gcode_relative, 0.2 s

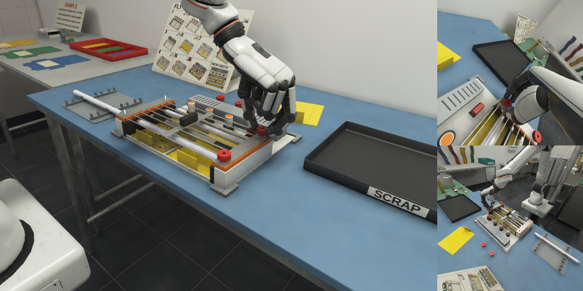R 589 -169 85, -3 0 -100, 26 -96 -1, 17, tips 22 47 176, 33 85 177, 9 86 177, -14 60 80, -31 60 72. Base. Camera 69 -472 380, 67 55 -50, 64 -77 1

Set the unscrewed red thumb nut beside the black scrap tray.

G91 G1 X-0.7 Y0.7 Z-0.8 A0.1 B0.0 C18.2 S2.4
